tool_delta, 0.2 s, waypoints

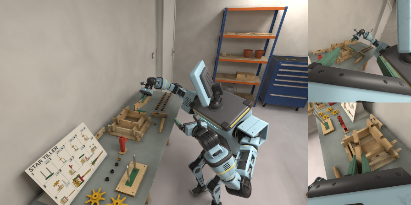R -117 695 1292, -42 68 -60, -82 0 58, 12. L 168 520 758, -33 7 94, 94 3 33, 110. Base. Camera 927, -1 48 88, 100 1 0

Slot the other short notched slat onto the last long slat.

R531492540510502490488 L500500500500500500500 B500500500
